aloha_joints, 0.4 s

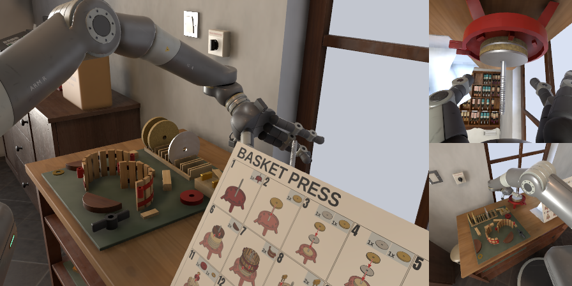R joints -46 57 -16 62 -72 95 -3, 719 225 941, 36 -75 -55, 90 43 1, 123, tips 0 -70 176, 30 126 156, 0 76 179, -30 126 156. Torso joints 671. Base. Camera 345 -508 1316, 25 89 -38, 97 -26 3
[-0.801, 0.989, -0.271, 1.086, -1.259, 1.655, -0.046, 0.81, 0.000, -0.070, 0.176, 0.030, 0.126, 0.156, 0.000, 0.076, 0.179, -0.030, 0.126, 0.156, 0.671, 0.000, 0.000, 0.000]

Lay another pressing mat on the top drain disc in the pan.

[-0.769, 0.906, -0.142, 0.995, -1.068, 1.732, -0.165, 0.82, 0.000, -0.076, 0.176, 0.030, 0.125, 0.156, 0.000, 0.073, 0.179, -0.030, 0.126, 0.156, 0.671, 0.000, 0.000, -0.001]
